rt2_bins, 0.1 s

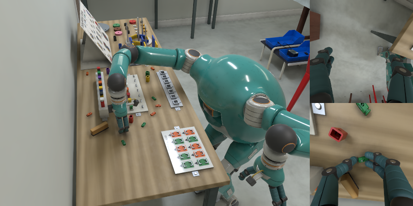R 580 -75 819, 0 -1 -100, 10 100 -1, 16, tips 0 -18 145, 12 16 146, -12 16 145. L 375 494 915, -1 0 -100, 0 -100 0, 126, tips 0 75 145, 12 -74 147, -12 -74 147. Base. Camera 883 767 1640, -38 -69 -61, -87 49 0

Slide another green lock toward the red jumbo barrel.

0 128 128 128 128 128 128 191 128 127 128 128 129 128 128 129 128 128 128 128 128 128 128 0 128 128 128 128 128 128 128 128 128 128 128 128
